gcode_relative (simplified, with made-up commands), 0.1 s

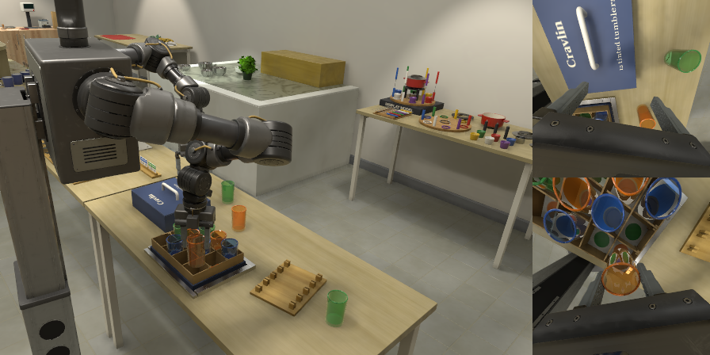R 296 -107 942, 0 0 -100, 82 -58 0, 55. L 460 281 995, 0 0 -100, 98 -18 0, 110. Base. Camera -117 -1110 1654, 50 76 -41, 85 -53 4

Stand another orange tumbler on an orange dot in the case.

T1 G91 G1 X0.1 Y-0.1 Z-6.4 A0.0 B0.0 C0.2 S44.6
